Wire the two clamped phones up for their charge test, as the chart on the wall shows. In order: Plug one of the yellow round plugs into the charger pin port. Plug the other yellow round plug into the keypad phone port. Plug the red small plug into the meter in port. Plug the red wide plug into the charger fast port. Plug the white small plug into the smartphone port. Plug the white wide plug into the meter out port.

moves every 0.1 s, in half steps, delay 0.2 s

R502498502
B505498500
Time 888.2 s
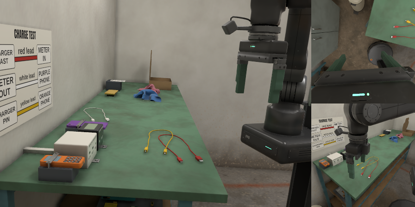C512 R561526409500600500469500595110e615438478

B517494500
B532489500
R492502503 B542486500
B542486500
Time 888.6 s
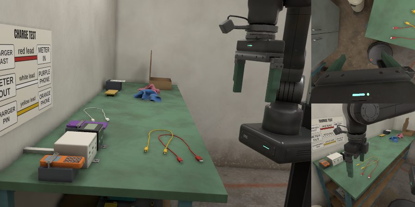C512 R557526409500600500469500595110e612438478

B533489500
B518494500
hold
hold
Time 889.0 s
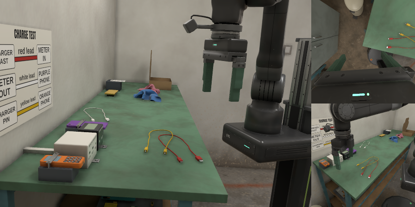C512 R538527409501600500469500595110e595438478

hold
hold
hold
hold
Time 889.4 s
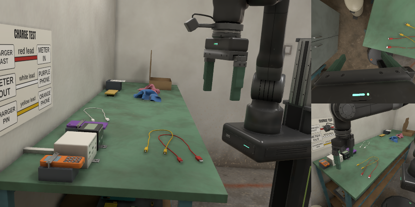C512 R540526409500600500469500595110e594438478

hold
R490508521500492500494
R476518542500480500482
R462530565500470500500
R453538580500462500468
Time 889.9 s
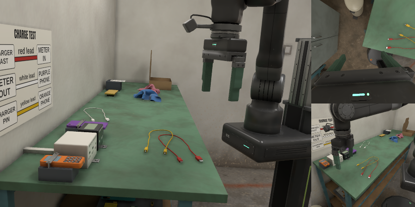C512 R539527410500600500467500594110e593438479

R446544592500456500500
R441546595500452500487
R441546597500452502500
R443546597500452502488
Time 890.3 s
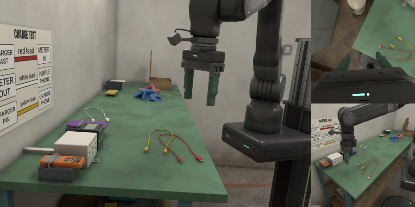C512 R529535426501600500443500582078e589437484

R443550597500454502500
R443554595500456500488
R446560592500458500500
R448566586500460502491
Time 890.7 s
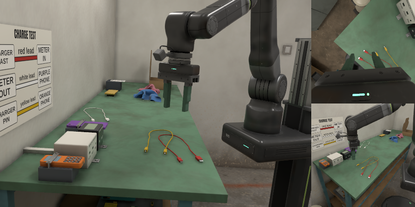C512 R515547449500600500416500554043e579438490

R453574582500462502500
R455578576502466502494
R462576567502474500500
R469568553500480500497
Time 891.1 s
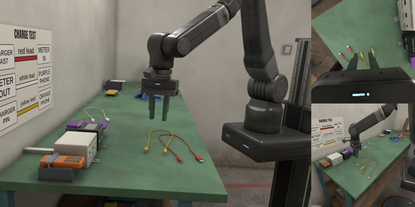C512 R505560465500600499405501531032e570441491

R479552538500486502500
R486536527500490502500
R495518514
hold
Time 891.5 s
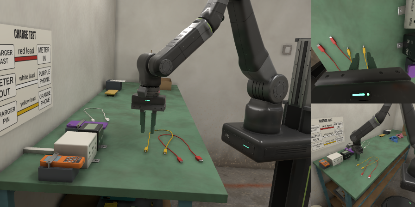C512 R498575476501600499401501515023e559448491

R502498500
hold
hold
hold
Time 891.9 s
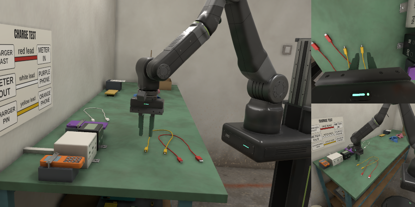C512 R497577478500600499401500513023e557449492

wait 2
R504496502
hold
R502498500
hold
R502512500
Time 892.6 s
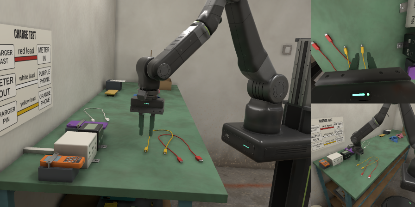C512 R497577478500600499401500513023e557449492

R506532503
R506550505
R506556503
R504548502
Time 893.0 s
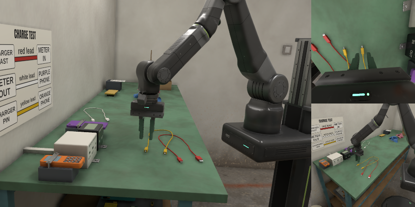C512 R497582478500600500401500513023e555450491

R502534500
R502518502
R502506500
hold
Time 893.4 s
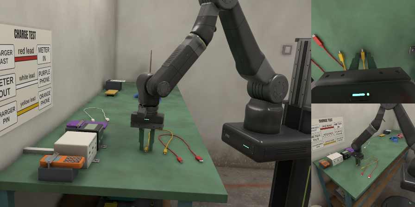C512 R498591478500600500401500513023e550456488

hold
R502498502500500500477
hold
hold
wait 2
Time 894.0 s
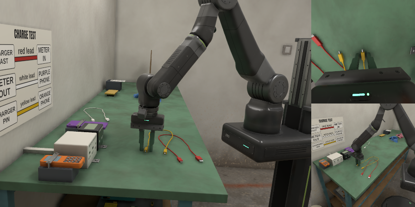C512 R498591478500600500401500513023e550456488

hold
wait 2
R500474500500510500500
R498450498500522500500
R489438491500540500500
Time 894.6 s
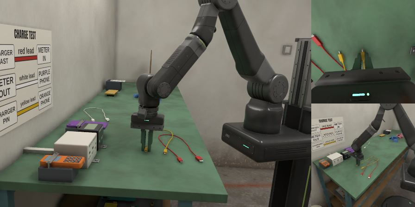C512 R498591478500600500401500514010e550456488

R479444484500558500500
R470460475500566500500
R464478471500568500500
R461490468500570500500
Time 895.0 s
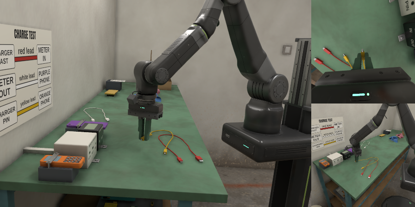C512 R494579476500600500411500546010e555451490

R461496468500570500500
R461498468500570500500
R461500468500568500500
R459500468500568500500
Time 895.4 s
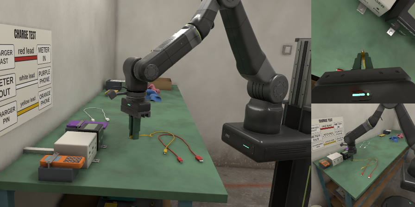C512 R486577469500600500445500584010e552455487

R456502472500566500500
R448512479498552502500
R441520487498534502500
R444520495500516500500
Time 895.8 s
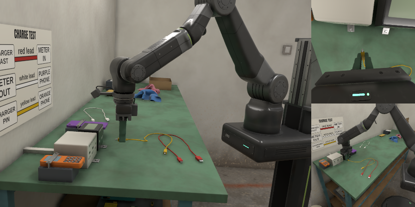C512 R476578462501600500491500600010e547461483

R456510500500506500500
R478504502
R494500501
hold
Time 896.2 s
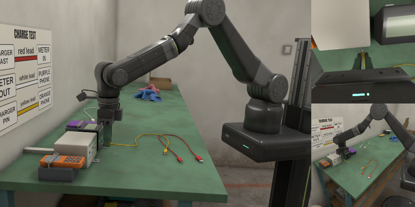C512 R465582461501600500502500600010e539470482

hold
R494498501
R486496503
R482498502
R484498503
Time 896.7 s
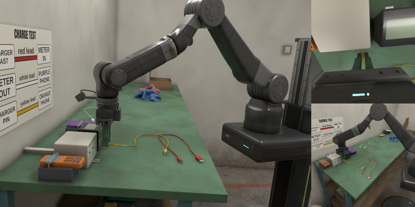C512 R465582461500600500502500600010e539471482

R488498501
R484500501
R482500500
R480500500500500504500
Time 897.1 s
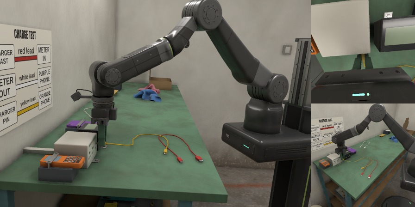C512 R462581461501600500502500600010e537473482

R482500500
hold
hold
R492500501
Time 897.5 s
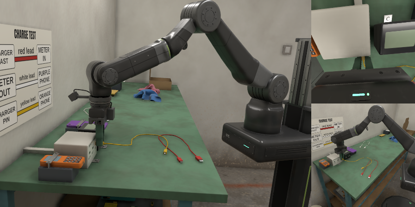C512 R460581461502600500502500600010e536475482

R498500502
R502500500
R506500501
hold
hold
